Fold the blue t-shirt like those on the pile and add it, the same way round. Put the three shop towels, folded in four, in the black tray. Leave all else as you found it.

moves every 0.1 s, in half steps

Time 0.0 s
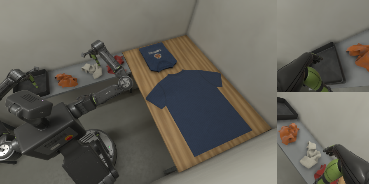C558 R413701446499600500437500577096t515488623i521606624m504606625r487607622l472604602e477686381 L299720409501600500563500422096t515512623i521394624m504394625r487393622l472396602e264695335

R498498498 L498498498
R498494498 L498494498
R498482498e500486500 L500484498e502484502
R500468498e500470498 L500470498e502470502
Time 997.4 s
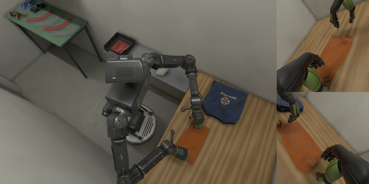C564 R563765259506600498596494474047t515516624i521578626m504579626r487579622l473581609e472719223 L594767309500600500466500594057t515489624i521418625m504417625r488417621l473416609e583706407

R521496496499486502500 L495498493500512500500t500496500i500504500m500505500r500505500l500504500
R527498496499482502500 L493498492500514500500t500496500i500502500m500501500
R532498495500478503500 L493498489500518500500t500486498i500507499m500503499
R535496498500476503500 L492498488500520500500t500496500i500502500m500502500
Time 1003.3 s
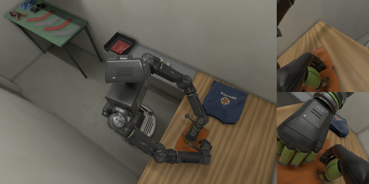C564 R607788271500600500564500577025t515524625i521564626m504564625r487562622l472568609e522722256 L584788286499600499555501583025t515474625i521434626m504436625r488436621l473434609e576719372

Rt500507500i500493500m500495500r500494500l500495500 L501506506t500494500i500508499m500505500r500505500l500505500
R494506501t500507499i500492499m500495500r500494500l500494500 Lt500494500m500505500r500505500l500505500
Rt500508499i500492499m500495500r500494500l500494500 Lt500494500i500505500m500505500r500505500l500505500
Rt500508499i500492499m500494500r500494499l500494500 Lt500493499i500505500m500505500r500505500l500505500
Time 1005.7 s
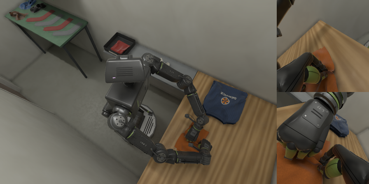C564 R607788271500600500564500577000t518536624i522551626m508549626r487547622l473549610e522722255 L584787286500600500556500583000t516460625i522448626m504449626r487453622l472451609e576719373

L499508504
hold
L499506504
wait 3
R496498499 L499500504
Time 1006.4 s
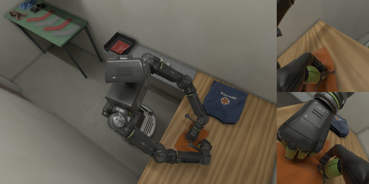C564 R607788271500600500564500577000t518536624i521551626m508549626r487547622l473549610e522722255 L584787286500600500556500583000t516460625i522448626m504450626r487453622l472451609e576719372

R496490499 L499492504
R497478500 L497480503
R497468500 L496470505
R496460499 L495464503
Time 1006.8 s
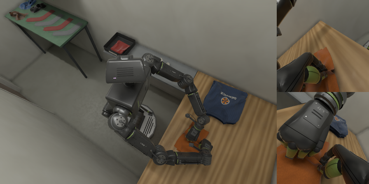C564 R607784271500600500564500577000t518536624i521551626m508549626r487547622l473549610e520721253 L585784287500600500556500583000t516460625i522447626m504450626r487453622l472451609e577718374

R496458502 L496460505
R496458502 L496460505
R497458503 L496460505
R496458502 L495460503
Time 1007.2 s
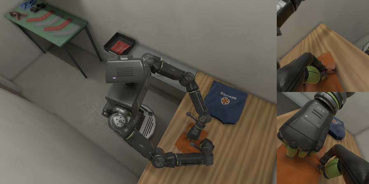C564 R607776271500600500564500577000t518536624i521551626m508549626r487547622l473549610e519719249 L584776287500600500556500583000t516460625i522447626m504450626r487453622l472451609e579714376

R495458503 L493460505
R493458505500498500500 L491460505502498501500e509476508
R492456507 L489460507
R491456508 L488460508
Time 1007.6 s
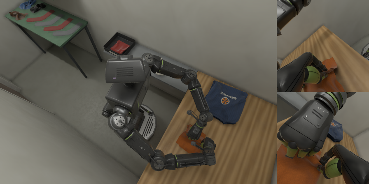C564 R606769272500600500563500577000t518536624i521551626m508549626r487547622l473549610e518717246 L583769288500600501555500583000t516460625i522447626m504450626r487453622l472451609e581709378

R491458508 L490460510500498500500
R491460508 L491460508
R491458508e500482490 L489460507
R492458507500498500500e500478490 L488460508
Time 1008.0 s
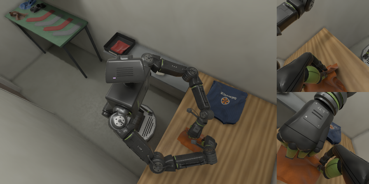C564 R604760274500600500563500578000t518536624i521551626m508549626r487547622l473549610e516714243 L581760289500600501554500584000t516460625i522447626m504450626r487453622l472451609e583706381

R491458508 L488460508
R491460508 L488462508500498500500
R491458508 L489460507
R489458507 L489460507
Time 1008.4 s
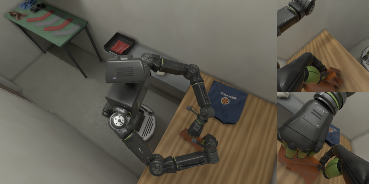C564 R602753275500600500562500578000t518536624i521551626m508549626r487547622l473549610e516710241 L579752290500600501554499584000t516460625i522447626m504450626r487453622l472451609e584702383

R489458507500498500500 L488460508e505476507
R491460508 L488460508
R491460508 L488462508500498500500
R490460510 L488462508
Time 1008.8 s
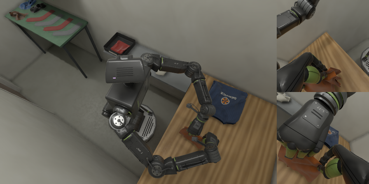C564 R600745276500600500562500579000t518536624i521551626m508549626r487547622l473549610e515707239 L577744291500600501554499584000t516460625i522447626m504450626r487453622l472451609e585697385

R490458510 L488462508
R488458508500498500500 L487460510
R488460508 L487462510500498500500
R488460511 L487462510
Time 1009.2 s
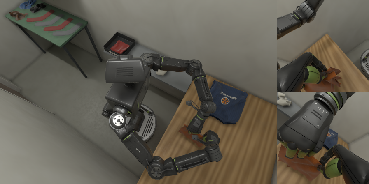C564 R598737278500600500561500579000t518536624i521551626m508549626r487547622l473549610e515704238 L575736293500600501553499585000t516460625i522447626m504450626r487453622l472451609e586693387

R488460511 L487462510
R490464510 L487464510
R490468510500498500500 L488468508e502480501
R491474508e504482498 L489474507e499482504
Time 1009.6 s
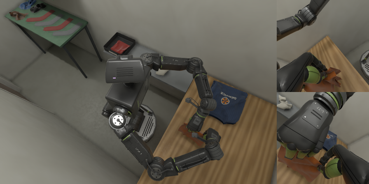C564 R596728280500600500561500579000t518536624i521551626m508549626r487547622l473549610e515702237 L572728295500600501552499585000t516460625i522447626m504450626r487453622l472451609e586689388

R493480505e501484498 L491482505500498500500
R496484502 L495488503
hold
hold
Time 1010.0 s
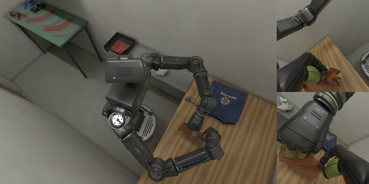C564 R595726280500600500561500580000t518536624i521551626m508549626r487547622l473549610e515699236 L571726295500600501552499586000t516460625i522447626m504450626r487453622l472451609e586687388

R499498502
hold
hold
hold
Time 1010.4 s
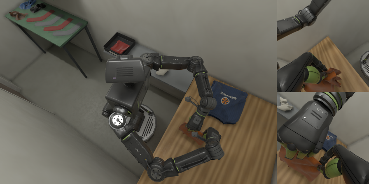C564 R595726280500600500561500580000t518536624i521551626m508549626r487547622l473549610e515699236 L571726295500600501552499586000t516460625i522447626m504450626r487453622l472451609e586687388

hold
hold
hold
hold
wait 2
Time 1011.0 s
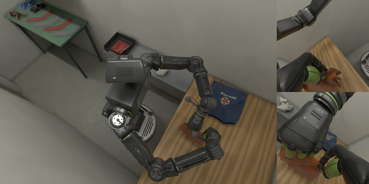C564 R595726280500600500561500580000t518536624i521551626m508549626r487547622l473549610e515699236 L571726295500600501552499586000t516460625i522447626m504450626r487453622l472451609e586687388

hold
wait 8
Lm501510494
hold
hold
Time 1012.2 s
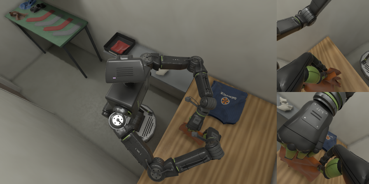C564 R595726280500600500561500580000t518536624i521551626m508549626r487547622l473549610e515699236 L571726295500600501552499586000t516460625i522447626m504450626r487453622l472451609e586687388

hold
hold
hold
hold
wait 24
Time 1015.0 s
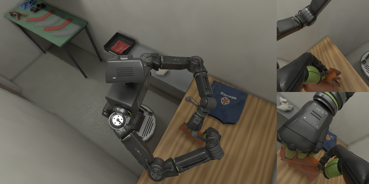C564 R595726280500600500561500580000t518536624i521551626m508549626r487547622l473549610e515699236 L571726295500600501552499586000t516460625i522447626m504450626r487453622l472451609e586687388

hold
hold
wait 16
B499501502
B493503509
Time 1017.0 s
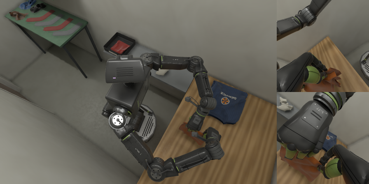C564 R595726281500600500560500580000t518536624i521551626m508549626r487547622l473549610e515699237 L571726295500600501552499586000t516460625i522448626m504450626r487453622l472451609e586687389

B483506522
B473510535
B464514546
B456517556
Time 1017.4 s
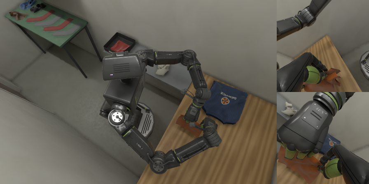C564 R594726295499600501554500584000t518536624i521551626m508549626r487547622l473549610e517699248 L569726308500600501545499589000t516460625i522448626m504450626r487453622l472451609e574687407

B449518565
B444519571
B441520575
B440521577
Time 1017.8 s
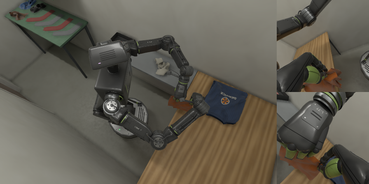C564 R582726342499600500534500594000t518536624i521551626m508549626r487547622l473549610e518699275 L555726349500600501524499597000t515459625i522448626m504450626r487453622l472451609e541687442

B441520576
B443520573
B447519567
B453517560
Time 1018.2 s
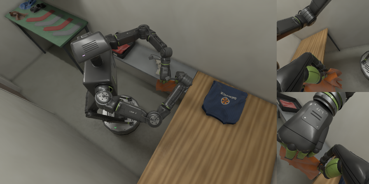C564 R560726382500600500512500599000t518536624i521551626m508549626r487547622l473549610e514699304 L533726383500600500502500600000t515459625i522448626m504450626r487453622l472451609e499687471

B461514551
B470511540
B479508528
B489505515
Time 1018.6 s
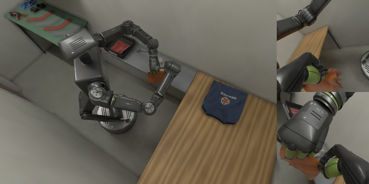C564 R546726401500600500501500600000t518536624i521551626m508549626r487547622l473549610e509699319 L518726399500600500490500600000t515459625i522448626m504449626r487453622l472451609e473688483

B496503507
B499505509
B499510518
B498517529
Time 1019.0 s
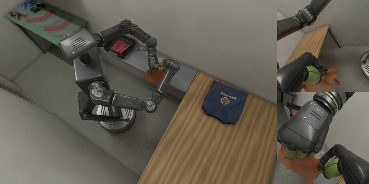C564 R544726408499600500496500600000t518536624i521551626m508549626r487547622l473549610e509700325 L516726405499600501486499599000t515459625i522448626m504449626r487453622l472451609e468688487

L488494508498500499500 B496523540
B494528549
B494532557
B493536563
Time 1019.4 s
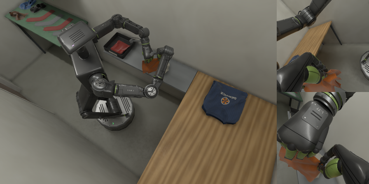C564 R533726439500600500482500598000t518536624i521551626m508549626r487547622l473549610e511699350 L506726431500600500472500596000t515459625i522448626m504449626r487453622l472451609e447687506

B492539569
B491541574
L494496501 B491543578
B490545580
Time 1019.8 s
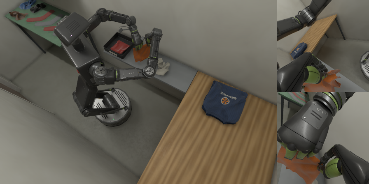C564 R510726480499600500461500592000t519536624i521551626m508549626r487547622l473549610e508699389 L486726467499600500452500588000t515459625i522448626m504449626r487453622l472451609e412687527

B490545581
B490544580
B491543578
B491542574
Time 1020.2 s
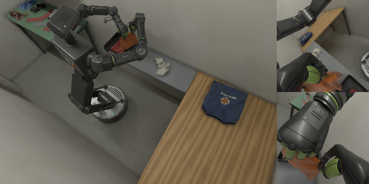C564 R474726519500600499440500580000t519536624i521551626m508549626r487547622l473549610e495699430 L454726501500600500432500574000t515459625i522448626m504449626r487453622l472451609e368687541

B492539569
B493535563
B494531556
B495527548
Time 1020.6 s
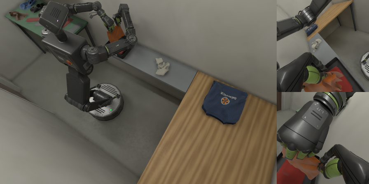C564 R439726544500600499426501567000t519536624i521551626m508549626r487547622l473549610e477699460 L423726522500600500419500559000t515459625i522448626m504449626r487453622l472451609e332687544

B496522539
B497516529
B498511519
B499505509
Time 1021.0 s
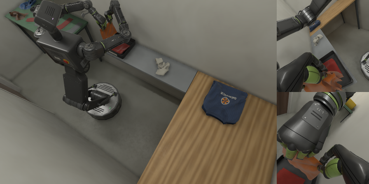C564 R421726553500600499420501560000t519536624i521551626m508549626r487547622l473549610e467699473 L407726529500600500414500551000t515459625i522448626m504449626r487453622l472451609e314687543

hold
hold
hold
hold
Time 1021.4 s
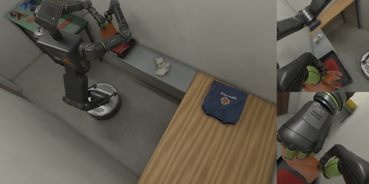C564 R422726553500600500420500560000t519536624i521551626m508549626r487547622l473549610e466699473 L407726529499600500414500551000t515459624i522448626m504449626r487453622l472451609e313687543

hold
hold
hold
hold
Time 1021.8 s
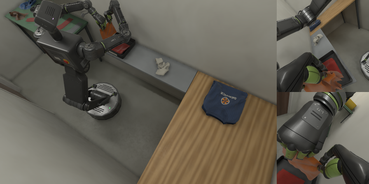C564 R421726553500600500420500560000t519536624i521551626m508549626r487547622l473549610e466699473 L407726529500600500414500551000t515459625i522448626m504449626r487453622l472451609e313687543

hold
hold
hold
hold
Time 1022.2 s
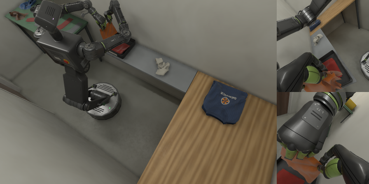C564 R421726553500600500420500560000t519536624i521551626m508549626r487547622l473549610e466699473 L407726529500600500414500551000t515459624i522448626m504449626r487453622l472451609e313687543

hold
hold
hold
hold
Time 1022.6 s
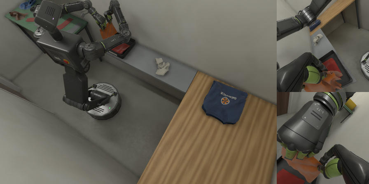C564 R421726553500600500420500560000t519536624i521551626m508549626r487547622l473549610e466699473 L407726529500600500414500551000t515459624i522448626m504449626r487453622l472451609e313687543

hold
hold
hold
hold
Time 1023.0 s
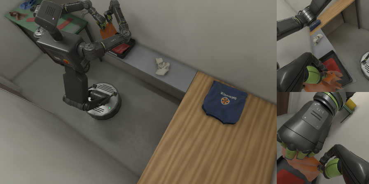C564 R421726553500600500420500560000t519536624i521551626m508549626r487547622l473549610e466699473 L407726529500600500414500551000t515459625i522448626m504449626r487453622l472451609e313687543

hold
hold
hold
hold
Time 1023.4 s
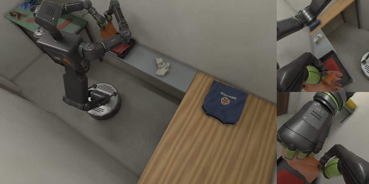C564 R421726553500600500420500560000t519536624i521551626m508549626r487547622l473549610e466699473 L407726529500600500414500551000t515459624i522448626m504449626r487453622l472451609e313687543

hold
hold
hold
hold
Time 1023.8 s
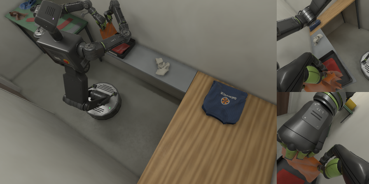C564 R421726553500600500420500560000t519536624i521551626m508549626r487547622l473549610e466699473 L407726529500600500414500551000t515459624i522448626m504449626r487453622l472451609e313687543

hold
hold
R504498495 L504498495
R511498493 L511498493
R519500492 L515500491
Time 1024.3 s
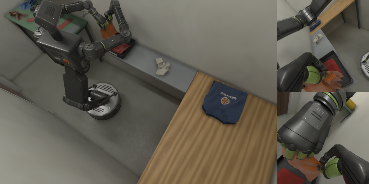C564 R423726552500600500420500560000t519536624i521551626m508549626r487547622l473549610e467700472 L409726528500600500414500551000t515459624i522448626m504449626r487453622l472451609e315687543

R522502492 L518502491
R525504492 L519504490
R528504491 L519506490
R525506492 L518506491
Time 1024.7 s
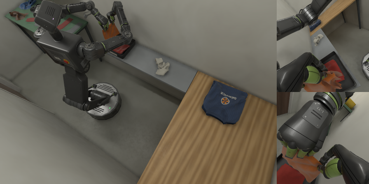C564 R428727551500600500420500560000t519536624i521551626m508549626r487547622l473549610e469700470 L413727527500600500414500551000t515459624i522448626m504449626r487452622l472451609e319688542

R519508495 L515508491
R515510497 L512510494
R513512497 L508514496
R511518499 L505518497
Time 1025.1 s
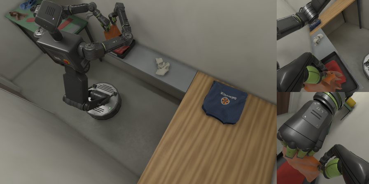C564 R432730550500600499420500560000t519536624i521551626m508549626r487547622l473549610e470702468 L416730526499600500414500551000t515459624i522448626m504449626r487452622l472451609e322689542

R510522500 L504522498501500498500
R510526500 L506526499
R507528501501502498500 L504528498
R504528501 L501528498500502500500
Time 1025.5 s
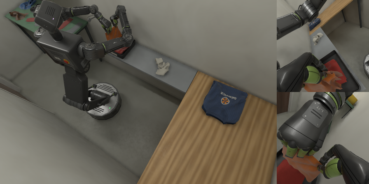C564 R434736550500600500420500560000t519536624i521551626m508549626r487547622l473549610e470704467 L418736527500600500414500552000t515459624i522448626m504449626r487452622l472451609e324693541

R503528500 L500528497
R502528501 L496526499e498512499
R497526503 L492526501e494508501
R491520505 L486522504
